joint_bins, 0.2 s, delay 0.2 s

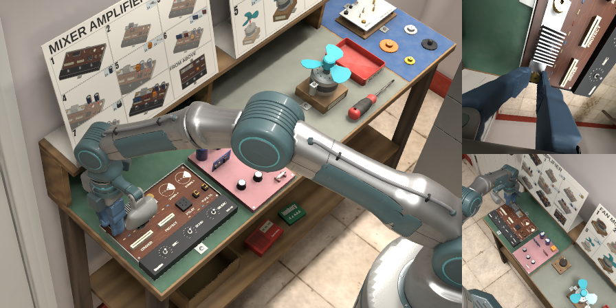R joints -21 67 60 3 61 -69, 659 253 24, -14 -1 -99, -99 2 14, 16. Torso joints 249. Base. Camera -41 876 1429, 36 -52 -77, -76 -64 8

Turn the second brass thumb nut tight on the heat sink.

129 128 127 132 127 154 0 128 128 128 128
